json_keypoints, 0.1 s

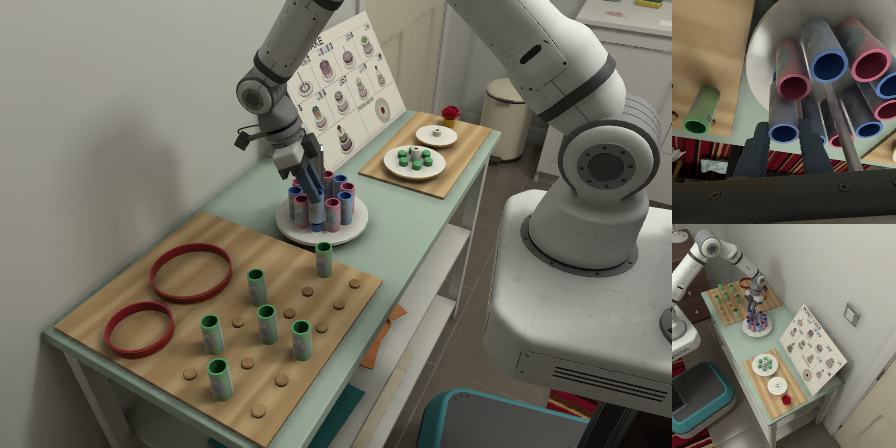R 538 -90 869, -39 -8 -92, 20 -98 -1, 27. Base. Camera 238 690 1447, 25 -75 -62, -95 -32 0
{"arm": {"points": [584.5, -81.0, 978.8, 533.3, -67.2, 868.7, 542.8, -112.8, 868.4]}, "base": [0.0, 0.0, 0.000]}

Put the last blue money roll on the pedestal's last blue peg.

{"arm": {"points": [584.3, -80.2, 959.2, 533.6, -67.3, 848.9, 542.7, -111.1, 848.7]}}
